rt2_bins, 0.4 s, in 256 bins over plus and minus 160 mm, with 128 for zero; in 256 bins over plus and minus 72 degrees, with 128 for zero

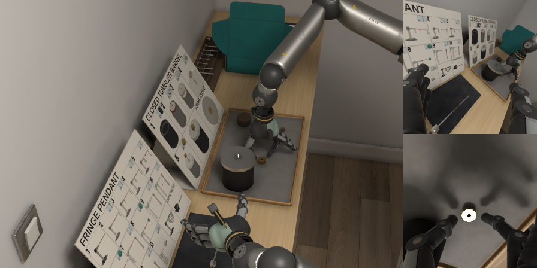R 531 -108 39, 0 0 -100, -80 -60 0, 38, tips 0 -29 145, 23 102 129, 0 27 147, -23 103 129. L 546 360 243, 55 -76 -36, -70 -65 30, 126, tips 0 76 145, 23 -74 147, 0 -74 147, -23 -74 147. Base. Camera 273 1233 1249, 25 -73 -64, -95 -30 -3

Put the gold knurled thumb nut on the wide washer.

0 129 128 116 128 128 127 178 128 128 128 128 128 128 128 128 128 128 128 128 128 128 128 128 128 128 0 128 128 128 128 128 128 128 128 128 128 128 128 128 128 128
